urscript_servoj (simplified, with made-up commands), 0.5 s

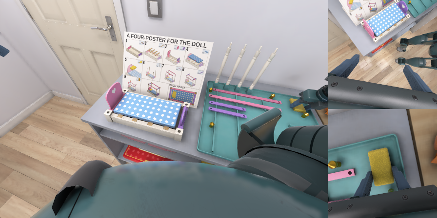R joints 122 113 -126 55 -94 58 -10, 174 -820 20, 24 -26 -94, -70 -71 2, 48. L joints 113 45 -89 82 -54 93 130, 487 179 353, -3 -44 -90, -100 7 0, 110. Torso joints 391. Base. Head -27 49. Camera 99 -35 495, 58 -29 -76, -45 -89 0
right: servoj([2.1370, 1.9777, -2.2023, 0.9667, -1.6469, 1.0109, -0.1694])
right: rq_move(143)
left: servoj([1.9743, 0.7934, -1.5567, 1.4383, -0.9509, 1.6169, 2.2652])
left: rq_move(0)
set_torso([0.391])
set_base([0.000, 0.000, 0.0000])
set_head([-0.4665, 0.8623])

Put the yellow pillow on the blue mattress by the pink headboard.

right: servoj([2.0800, 1.9819, -2.1135, 1.0004, -1.6620, 1.0513, -0.1531])
right: rq_move(170)
set_head([-0.4639, 0.8622])
